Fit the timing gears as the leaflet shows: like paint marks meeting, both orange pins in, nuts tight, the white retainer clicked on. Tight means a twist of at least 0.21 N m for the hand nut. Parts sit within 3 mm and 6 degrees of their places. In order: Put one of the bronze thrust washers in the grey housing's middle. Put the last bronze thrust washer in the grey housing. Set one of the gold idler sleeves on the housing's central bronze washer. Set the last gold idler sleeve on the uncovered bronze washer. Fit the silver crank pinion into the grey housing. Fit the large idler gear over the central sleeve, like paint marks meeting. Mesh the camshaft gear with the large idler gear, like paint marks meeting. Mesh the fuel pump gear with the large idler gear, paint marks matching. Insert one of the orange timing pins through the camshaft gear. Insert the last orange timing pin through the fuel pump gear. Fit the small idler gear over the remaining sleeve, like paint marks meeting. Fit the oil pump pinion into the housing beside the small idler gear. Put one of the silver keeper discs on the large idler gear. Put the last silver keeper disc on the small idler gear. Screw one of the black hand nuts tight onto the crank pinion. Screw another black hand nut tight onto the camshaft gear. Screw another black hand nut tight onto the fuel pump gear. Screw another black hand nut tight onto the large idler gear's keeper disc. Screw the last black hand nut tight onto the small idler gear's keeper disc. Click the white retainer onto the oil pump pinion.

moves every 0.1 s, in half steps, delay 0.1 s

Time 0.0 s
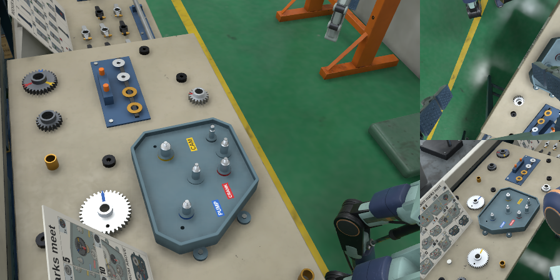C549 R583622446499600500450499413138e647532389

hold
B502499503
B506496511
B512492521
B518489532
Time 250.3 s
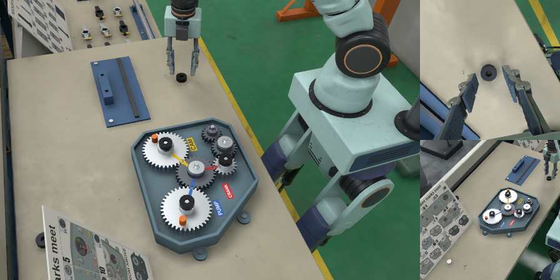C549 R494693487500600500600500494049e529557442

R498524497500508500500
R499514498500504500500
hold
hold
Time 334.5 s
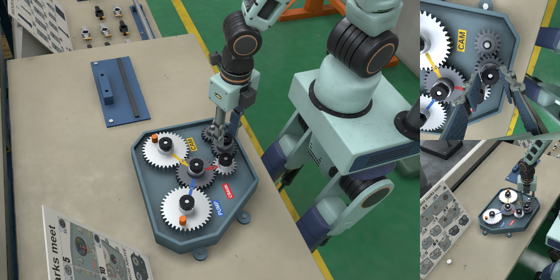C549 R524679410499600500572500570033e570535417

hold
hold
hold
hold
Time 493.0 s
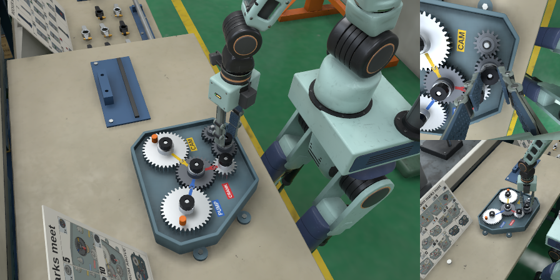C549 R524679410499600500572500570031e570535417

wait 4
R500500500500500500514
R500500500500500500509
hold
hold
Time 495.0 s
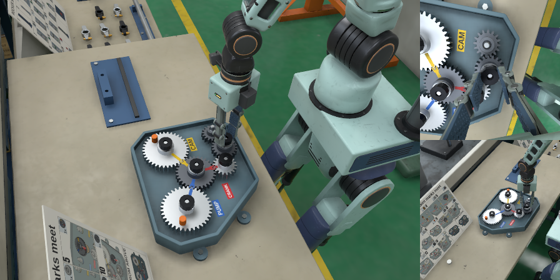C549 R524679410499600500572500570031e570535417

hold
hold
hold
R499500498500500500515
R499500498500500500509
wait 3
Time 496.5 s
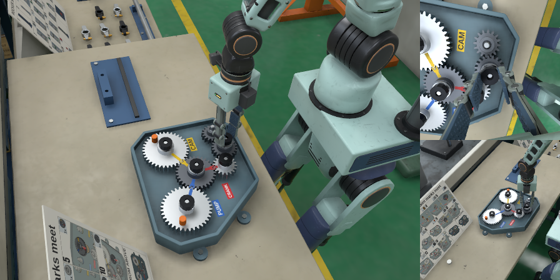C549 R524679410499600500572500570032e570535417

hold
hold
hold
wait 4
R500500500500500500515
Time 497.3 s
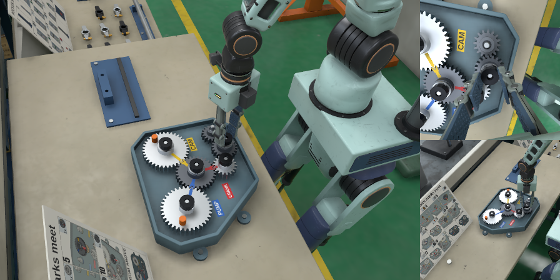C549 R524679410499600500572500570031e570535417

R500500500500500500509
hold
hold
hold
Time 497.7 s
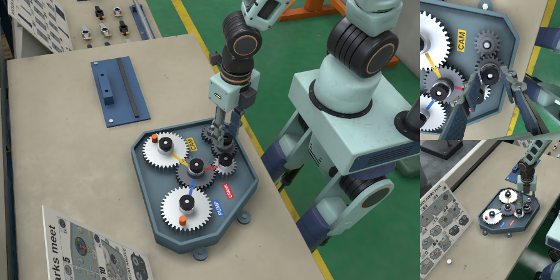C549 R524679410499600500572500570040e570535417

hold
hold
hold
R500500500500500500478
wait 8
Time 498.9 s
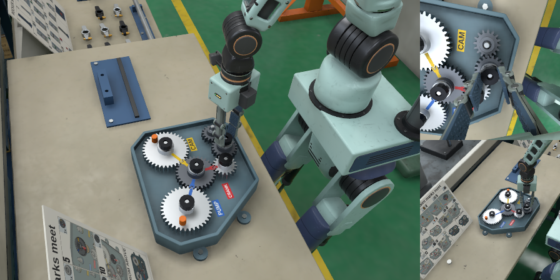C549 R524679410499600500572500570032e570535417

hold
hold
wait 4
R500500500500500500514
R500500500500500500509
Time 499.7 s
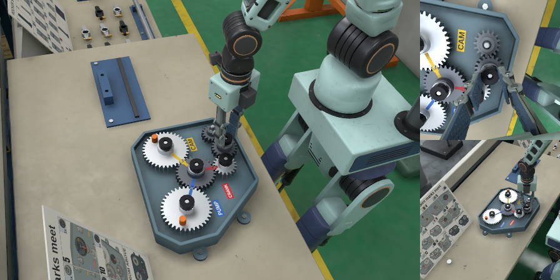C549 R524679410499600500572500570031e570535417

hold
hold
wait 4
R500500500500500500478
hold
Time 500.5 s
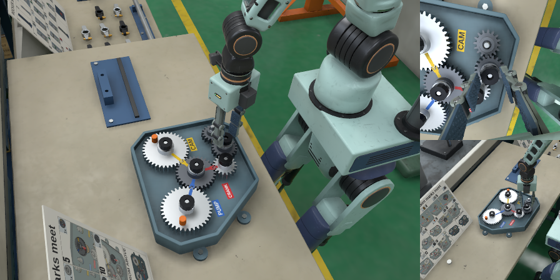C549 R524679410499600500572500570040e570535417

hold
hold
hold
hold
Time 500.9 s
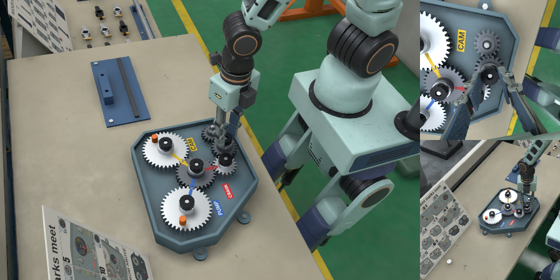C549 R524679410499600500572500570031e570535417

hold
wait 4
R500500500500500500515
R500500500500500500509
hold
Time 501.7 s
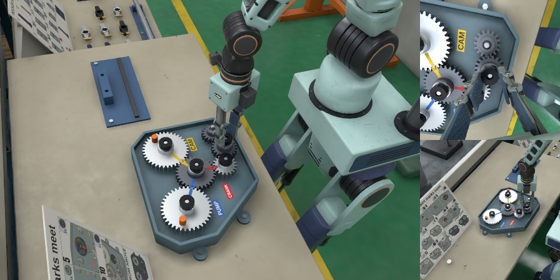C549 R524679410499600500572500570034e570535417

hold
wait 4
R499500498500500500478
hold
R500500500
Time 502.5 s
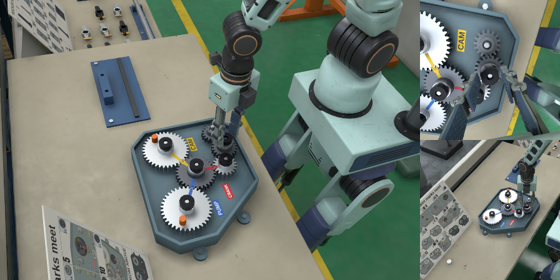C549 R524679410499600500572500570037e570535417

hold
hold
hold
hold
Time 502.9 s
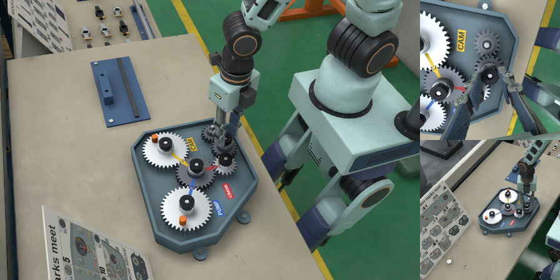C549 R524679410500600501572500570031e570535417

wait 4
R500500500498500501515
R500500500498500501509
R500500500
hold
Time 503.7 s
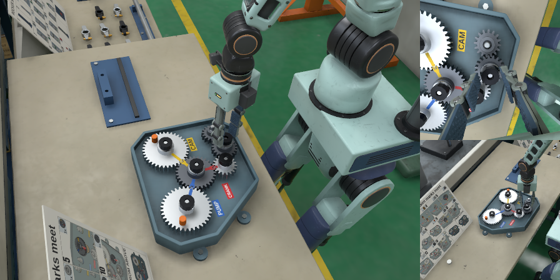C549 R524679410499600500572501570040e570534417

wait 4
R500500500500500500478
hold
hold
hold
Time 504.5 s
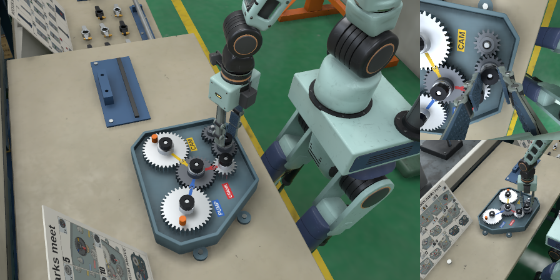C549 R524679410499600500572501570032e570534417

hold
hold
hold
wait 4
R499500498500500500514
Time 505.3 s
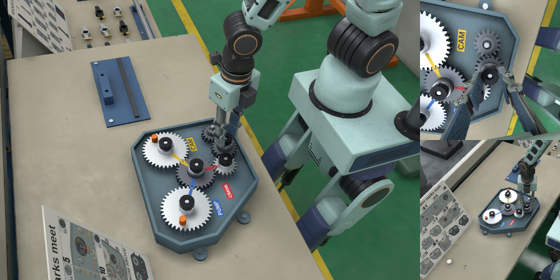C549 R524679410499600500572501570031e570534417

R499500498500500500509
hold
hold
R501500502
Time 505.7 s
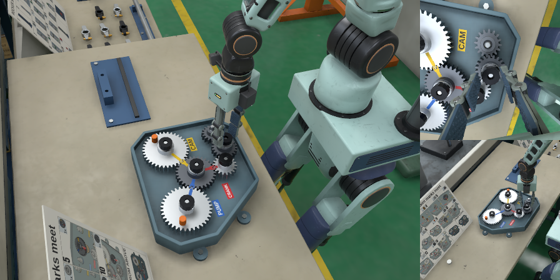C549 R524679410499600500572501570040e570535417

hold
hold
hold
R500500500500500500478
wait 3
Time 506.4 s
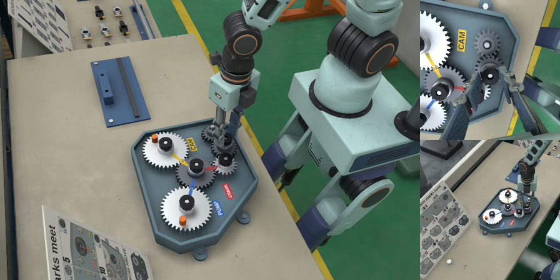C549 R524679410499600500572501570032e570534417

hold
hold
hold
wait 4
R499500498500500500515
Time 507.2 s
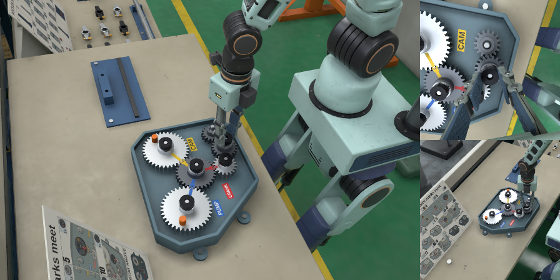C549 R524679410499600500572501570031e570534417

R499500498500500500509
hold
hold
hold
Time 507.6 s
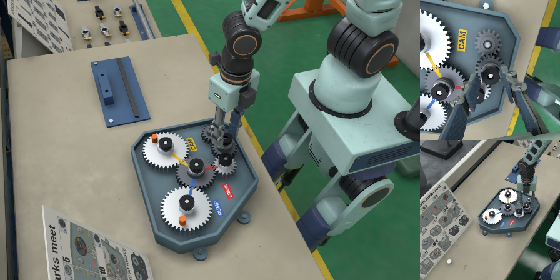C549 R524679410499600500571501570040e570535417

hold
hold
hold
R500500500500502500478
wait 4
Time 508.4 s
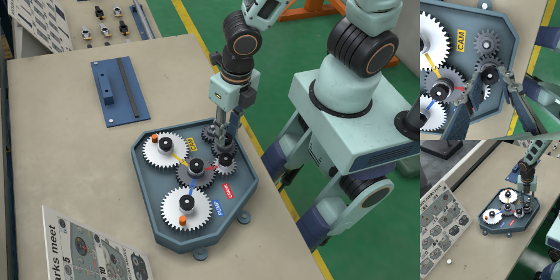C549 R524679410499600500572501569032e570535417

hold
hold
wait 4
R500500500500500500515
R500500500500500500509
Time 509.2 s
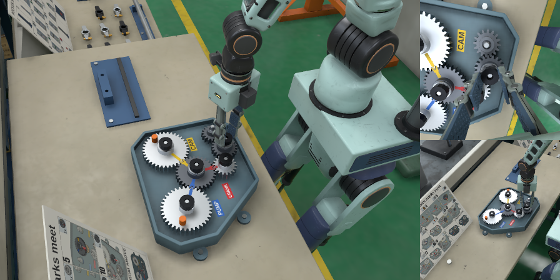C549 R524679410499600500572500569031e570535417

hold
R500500500
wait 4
R500500500500500500478
hold
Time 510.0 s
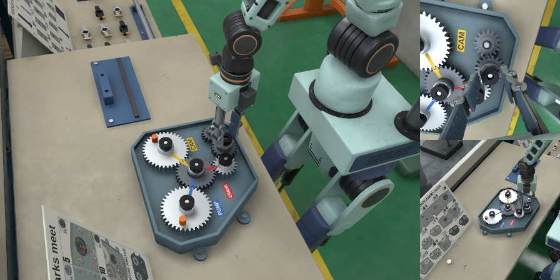C549 R524679410499600500572500569040e570535417

hold
hold
hold
hold
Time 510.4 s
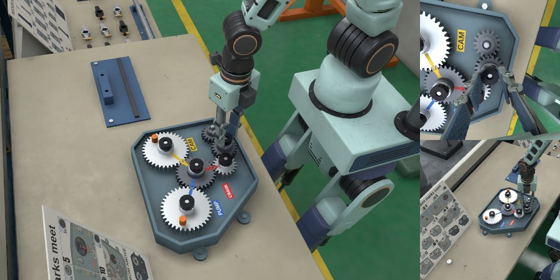C549 R524679410499600500572500569032e570535417

hold
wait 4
R500500500500500500515
R499500498500500500509
hold
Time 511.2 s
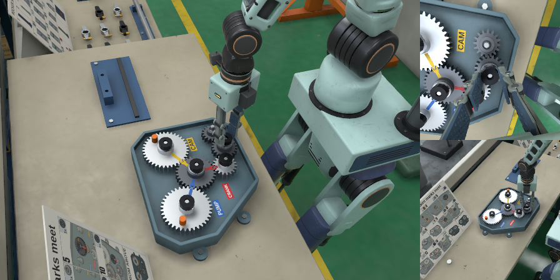C549 R524679410499600500572500569036e570535417

hold
R501500502
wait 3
R500500500500500500478
hold
hold
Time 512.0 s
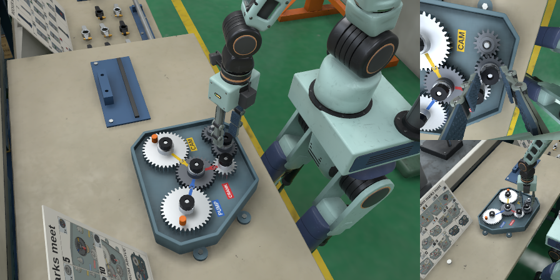C549 R524679410499600500572500569040e570535417

hold
hold
hold
hold
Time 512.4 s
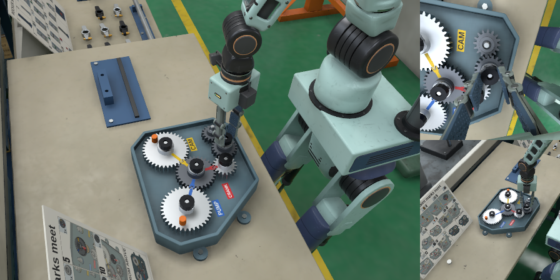C549 R524679410499600500572500569031e570535417

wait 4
R499500498500500500514
R499500498500500500509
R500500500
hold
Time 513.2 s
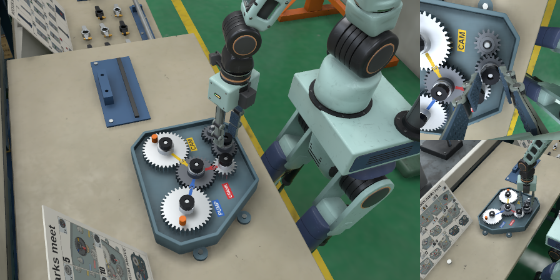C549 R523679410499600500572500569041e570535417

hold
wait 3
R500500500500500500478
hold
hold
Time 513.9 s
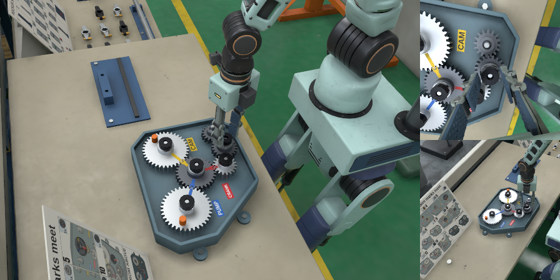C549 R524679410499600500572500569036e570535417

hold
hold
hold
hold
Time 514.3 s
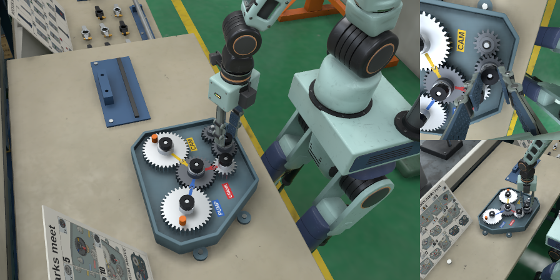C549 R524679410500600500572500569031e570535417

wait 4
R500500500500500500515
R500500500500500500509
hold
hold
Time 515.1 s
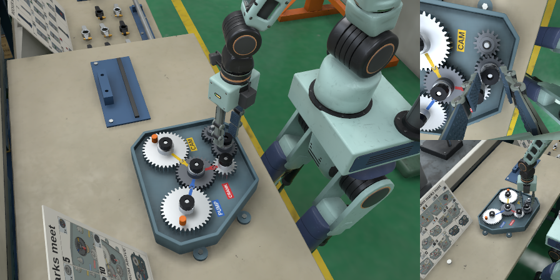C549 R524679410500600500572500569041e570535417

R500500500
hold
hold
hold
R500500500500500500478
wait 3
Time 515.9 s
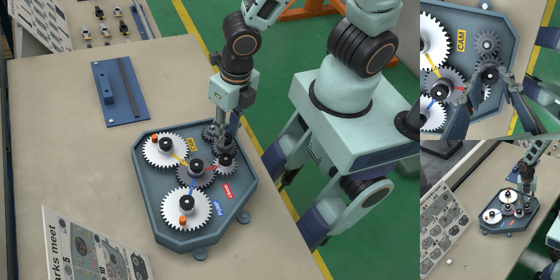C549 R524679410500600500572500569032e570535417

hold
hold
hold
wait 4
R499500498500500500515
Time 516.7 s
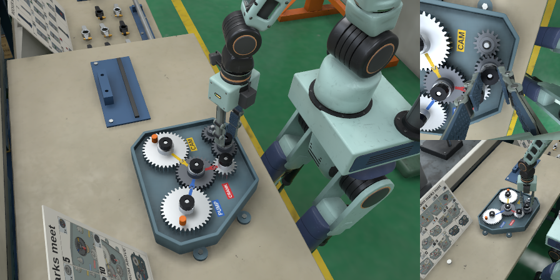C549 R524679410500600500572500569031e570535417

R499500498500500500509
hold
hold
R501500502
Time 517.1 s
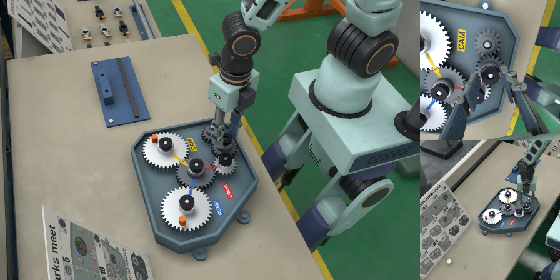C549 R524679410500600500572500570040e570535417

hold
hold
hold
R500500500500500500478
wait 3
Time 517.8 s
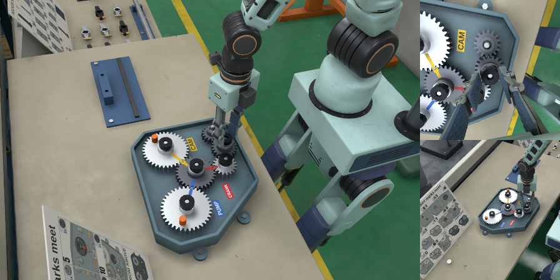C549 R524679410500600500572500570032e570535417

hold
hold
hold
hold
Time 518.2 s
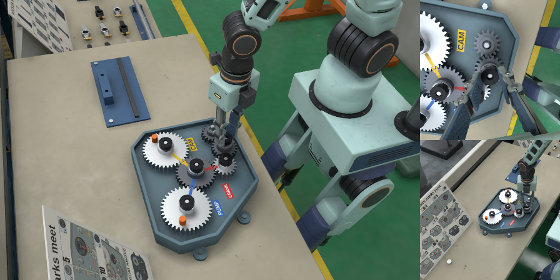C549 R524679410500600500572500570031e570535417

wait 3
R499500498500500500515
R499500498500500500509
R500500500
hold
hold
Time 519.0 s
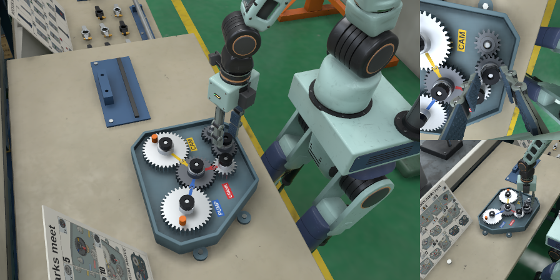C549 R524679410500600500572500570040e570535417

hold
hold
hold
R500500500500500500478
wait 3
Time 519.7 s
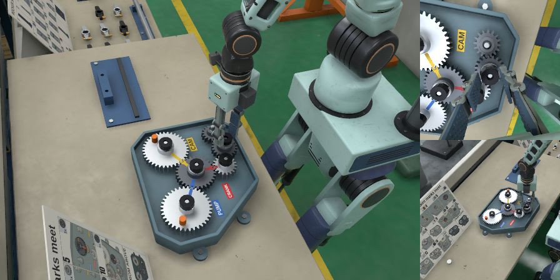C549 R524679410500600500572500570033e570535417

hold
hold
hold
hold
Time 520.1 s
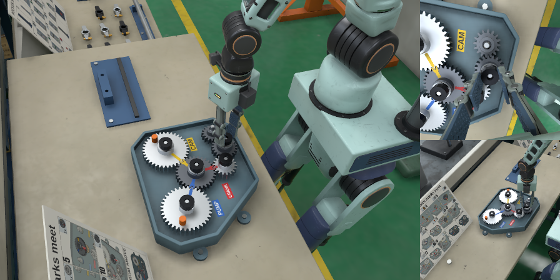C549 R524679410500600500572500570031e570535417

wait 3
R500500500500500500514
R499500498500500500509
hold
hold
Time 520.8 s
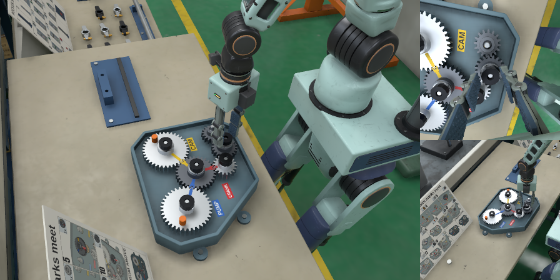C549 R523679410500600500572500570040e570535417

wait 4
R501500502500500500478
hold
R500500500
hold
hold
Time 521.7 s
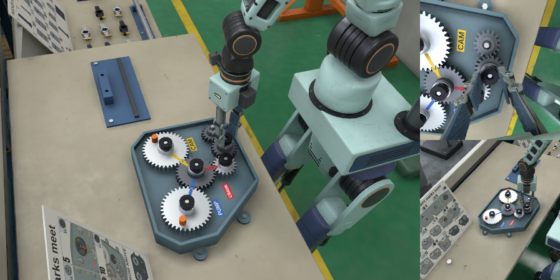C549 R524679410500600500572500570032e570535417

hold
hold
hold
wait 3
R500500500500500500514
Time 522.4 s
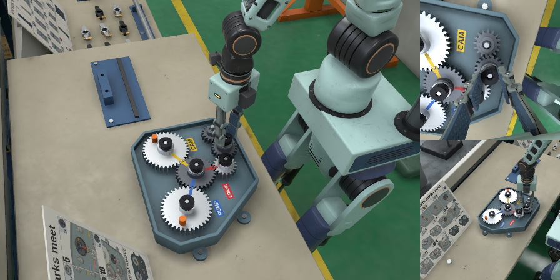C549 R524679410500600500572500570031e570535417

R500500500500500500509
hold
R500500500
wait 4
R500500500500500500478
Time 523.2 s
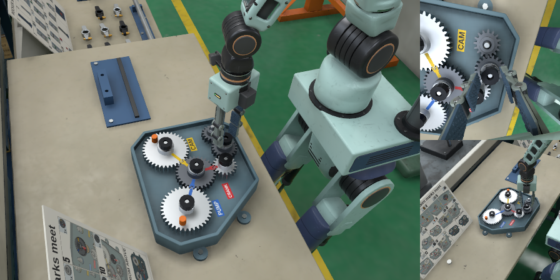C549 R524679410500600500572500570040e570535417

hold
hold
hold
hold
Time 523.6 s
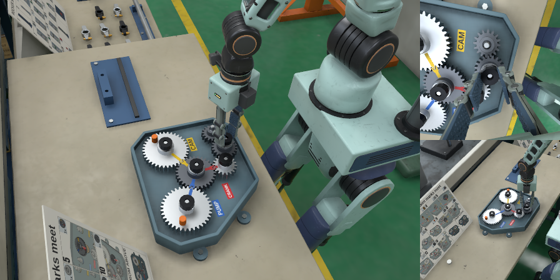C549 R524679410500600500572500570032e570535417

hold
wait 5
R500500500500500500515
R500500500500500500509
hold
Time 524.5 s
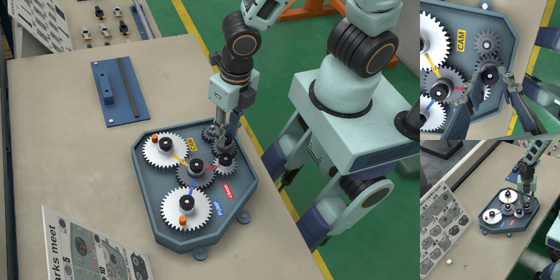C549 R524679410500600500572500570032e570535417

hold
hold
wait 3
R500500500500500500478
hold
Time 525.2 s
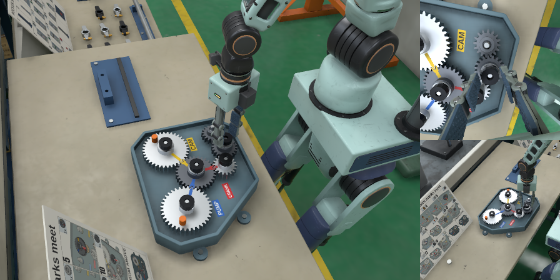C549 R524679410500600500572500570040e570535417

hold
hold
hold
hold
